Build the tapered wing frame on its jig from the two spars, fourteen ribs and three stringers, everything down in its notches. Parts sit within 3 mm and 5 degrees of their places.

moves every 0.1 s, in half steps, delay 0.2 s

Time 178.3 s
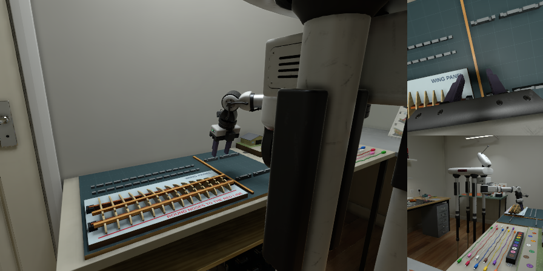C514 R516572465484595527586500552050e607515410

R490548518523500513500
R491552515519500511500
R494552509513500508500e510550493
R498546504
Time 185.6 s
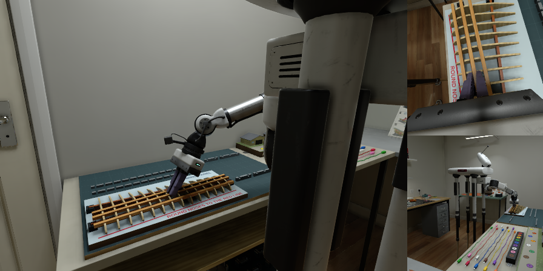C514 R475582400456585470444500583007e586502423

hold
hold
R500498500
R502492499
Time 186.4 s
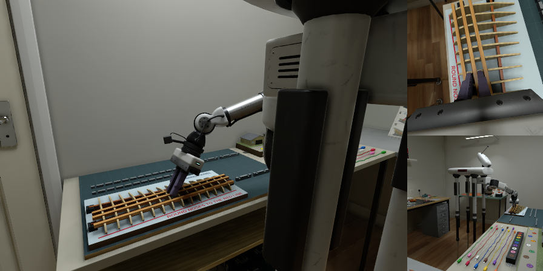C514 R475581400457585470444501583013e586500422

R506440494504444495540
R507434493506424494540e455518530
R509430492508412495540e435512533
R510430493509406496540e426500529
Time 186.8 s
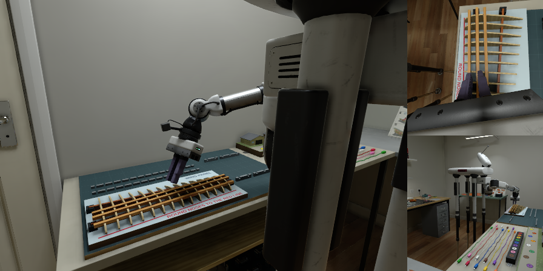C514 R476570399467587462425501566013e584501424

R509434496511404498540e423492524
R509442499512402500537e421492521
R510454501513404501500
R508468502511404502500
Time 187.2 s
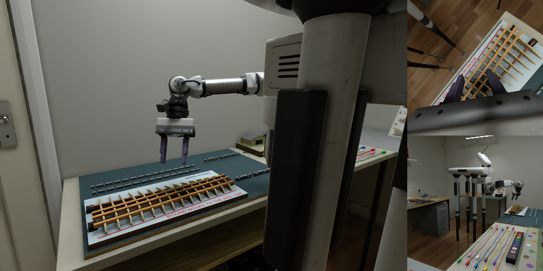C514 R478555398498590457400500504057e570502430

R507478503509404503500
R503490505507404507500e452492503
R503498505505404508500e466486499
R502500503507404510500e476490499
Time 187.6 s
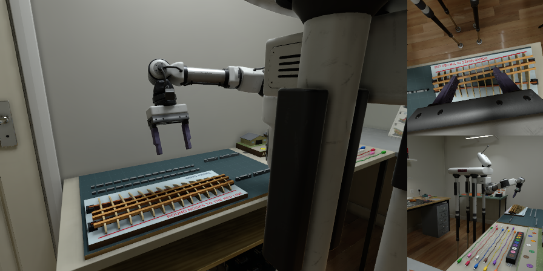C514 R480547399523594473422501437080e555501433

R501502504505404511500e487482494
R498502504502404511500e495488496
R498500504499404510500e507488496
R497500502497404509500
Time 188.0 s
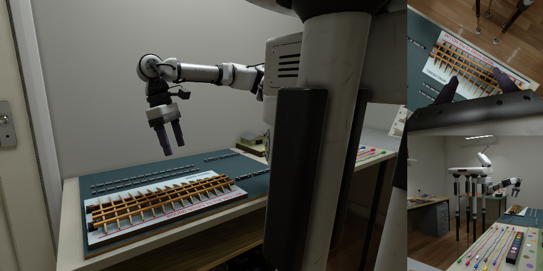C514 R480547400527596496483501402080e549498432

R496502501495406511500e521500498
R494502499492404510500
R496500498493404507500e525514502
R495500496490404507500e527514501
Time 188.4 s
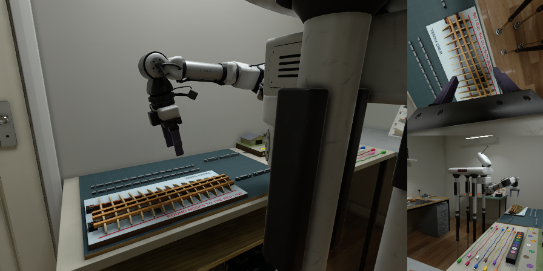C514 R479547400517598510551500414080e551498432

R495500496489404505500e528510499
R496500493489404502500e523516502
R498500494488404500500e520516501
R498500494489406498500e515518505
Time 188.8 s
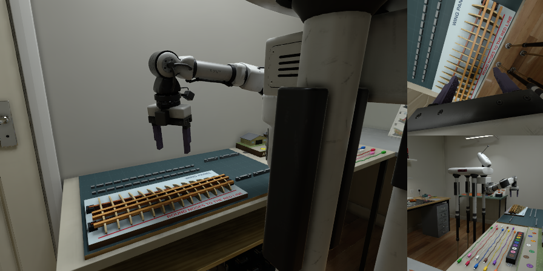C514 R478547399503599511595500469080e557501432

R499502496489410498500e504526507
R499502496491424497500e501510502
R499500496493440497500e502498499
R501500497498462497500
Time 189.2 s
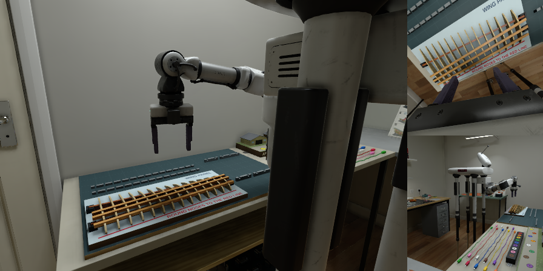C514 R478547398499600503593500537080e560505433

R501500497499482498500
R500500500500494500500
hold
R500500500500500500500
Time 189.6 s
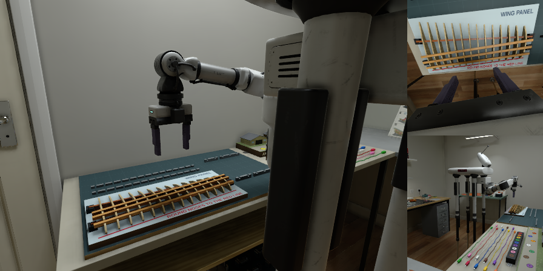C514 R478547397500600500577500563080e560506433

hold
hold
hold
hold
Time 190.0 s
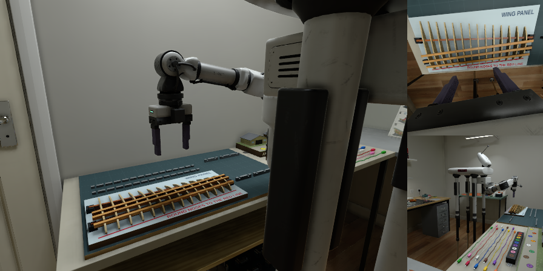C514 R478547397500600500577500564080e560506433

hold
hold
hold
hold
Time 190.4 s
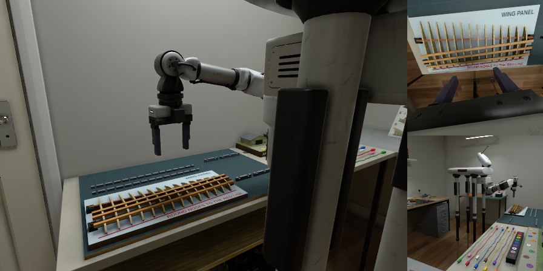C514 R478547397500600500577500564080e560506433

done
